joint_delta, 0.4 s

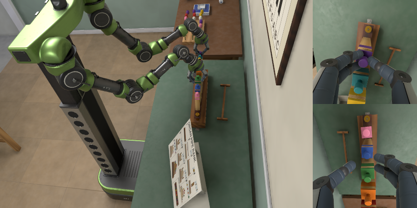R joints -42 34 76 -27 -75 -141, 591 175 334, 6 1 -100, -100 -4 -6, 34, tips 0 -26 145, 12 25 147, -12 25 147. L joints 30 23 86 16 -75 155, 591 487 282, -5 -1 -100, 100 7 -5, 7, tips 0 13 144, 12 -11 146, -12 -12 145. Torso joints 782. Base. Camera 695 -962 1481, -21 62 -76, 98 16 -14

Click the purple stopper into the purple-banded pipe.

Rt500500500i500500500m500500500 L500497485501518495493t500493497i500507497m500505498 B500500500
